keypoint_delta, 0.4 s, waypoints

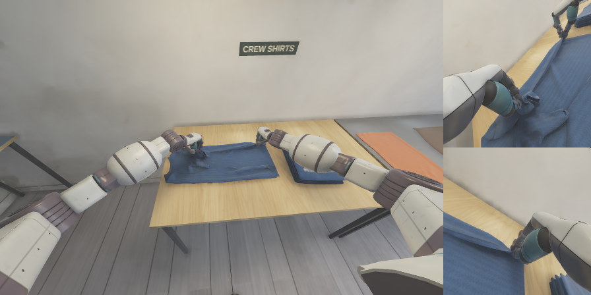R 252 675 733, -4 95 30, -8 -31 95, 0, tips 20 48 154, 32 60 154, 5 61 154. L -145 654 633, 7 98 17, -40 19 -90, 0, tips 21 -53 151, 29 -71 154, 6 -68 152. Base. Head -5 45. Camera 744, 0 71 71, 100 0 0

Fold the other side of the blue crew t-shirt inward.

R504509473500496516500493515t504528489i497483493m501493496 L494513478505499504507498503t503482493i500515494m500503499 B500500500
